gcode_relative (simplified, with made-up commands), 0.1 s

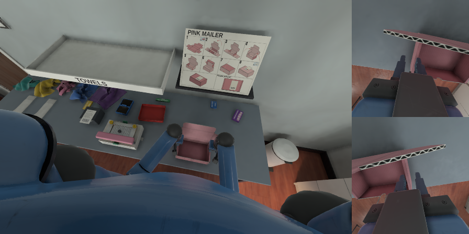R 359 -179 111, 7 0 -100, -2 -100 0, 28. L 365 63 108, 7 0 -100, -2 -100 0, 28. Base. Head 10 60. Camera 95 12 917, 49 9 -87, 17 -98 0

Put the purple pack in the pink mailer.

T1 G91 G1 X1.2 Y-8.7 Z0.2 A-0.4 B-0.6 C0.0 S68.0
T2 G91 G1 X0.6 Y0.3 Z9.1 A-0.4 B-0.6 C0.0 S28.0
